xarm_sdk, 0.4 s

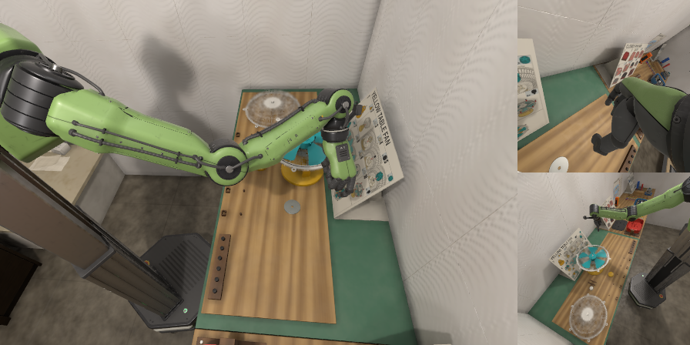R 465 -564 282, -7 17 -98, -48 -87 -12, 42, tips 15 8 118, 15 86 119, 6 43 74, -10 41 66. Base. Camera 40 -718 887, 42 44 -79, 66 -75 -7
arm.set_servo_cartesian([465.0, -564.4, 281.7, -172.9, 8.1, -27.9])
arm.set_gripper_position(370)
arm.move_thumb(14.9, 7.9, 118.3)
arm.move_index(15.1, 86.1, 119.2)
arm.move_middle(6.4, 43.1, 74.1)
arm.move_ring(-9.8, 40.6, 66.0)
base.move(0.0, 0.0, 0.0)

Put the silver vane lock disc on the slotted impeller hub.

arm.set_servo_cartesian([465.7, -552.2, 248.2, -174.4, 8.1, -17.1])
arm.set_gripper_position(371)
arm.move_thumb(15.5, 7.0, 118.2)
arm.move_index(15.1, 86.6, 119.6)
arm.move_middle(6.4, 43.0, 73.7)
arm.move_ring(-10.3, 40.5, 65.8)
